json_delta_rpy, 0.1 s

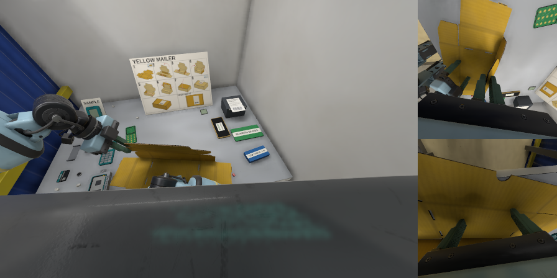R 287 144 868, 40 14 -91, -33 94 0, 99. L 374 273 1020, 11 -36 -93, 99 -8 14, 10. Base. Camera 80 -4 1436, 61 -3 -79, -5 -100 0

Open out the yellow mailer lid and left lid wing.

{"left": {"position": {"x": 13.8, "y": -1.7, "z": 2.9}, "rotation": {"roll": 0.3, "pitch": 3.0, "yaw": -0.4}, "grip": 0.00}}
